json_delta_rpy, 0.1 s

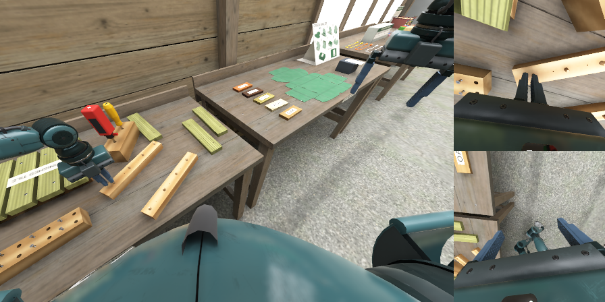R 421 -444 316, 1 1 -100, -64 -77 -1, 110. L 428 357 58, 0 0 -100, 59 -81 0, 8. Base. Camera 109 -10 499, 67 -8 -74, -12 -99 0

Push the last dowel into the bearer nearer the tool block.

{"left": {"position": {"x": -8.8, "y": 15.6, "z": 2.2}, "rotation": {"roll": 0.0, "pitch": 0.0, "yaw": -0.3}, "grip": 0.39}}
